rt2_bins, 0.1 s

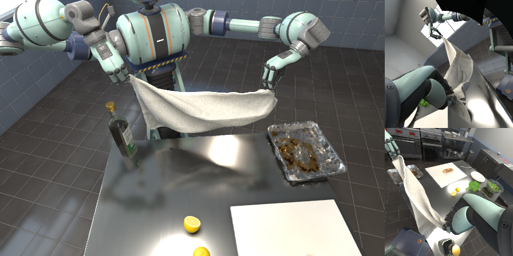R 376 -233 401, -27 21 -94, 96 4 -27, 0, tips 17 39 125, 22 50 126, 7 48 126, -12 47 122. L 594 218 318, 12 -21 -97, 26 95 -17, 0, tips 16 -34 125, 22 -49 125, 8 -50 126, -13 -48 121. Camera 1081 -341 842, -62 30 -72, 48 87 -5

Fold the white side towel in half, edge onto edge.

0 129 129 124 126 127 127 254 128 128 128 128 128 128 128 128 128 128 128 128 127 122 113 128 127 131 255 128 128 128 128 128 128 128 128 128 128 128 128
